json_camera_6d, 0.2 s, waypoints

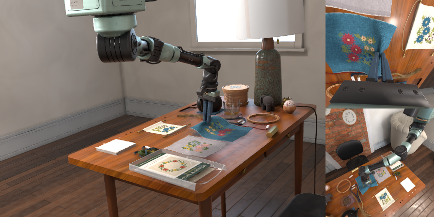R 189 48 1610, -2 92 40, -78 -26 57, 7. Camera 1254, -8 -96 -25
{"arm": {"position": [0.189, 0.048, 1.610], "rotation": [-0.628, 0.295, -0.720, -0.778, -0.265, 0.570], "gripper": 0.007}}

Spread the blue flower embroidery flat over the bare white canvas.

{"arm": {"position": [0.188, 0.017, 1.601], "rotation": [-0.633, 0.291, -0.717, -0.763, -0.386, 0.518], "gripper": 0.005}}
